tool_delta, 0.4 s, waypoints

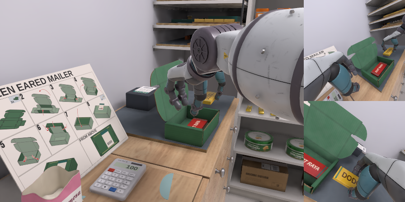R 253 320 1069, -2 100 3, -90 -3 44, 45, tips 21 22 153, 30 88 155, 6 88 154. L 101 229 658, 13 93 34, 60 20 -77, 26, tips 21 -35 153, 30 -81 154, 6 -81 154. Base. Camera 422, 0 31 95, 100 -1 0

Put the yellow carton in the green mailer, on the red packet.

R617493480494499501485t501513498i500492499m500495499 L499500500t500499500m500500500 B500500500
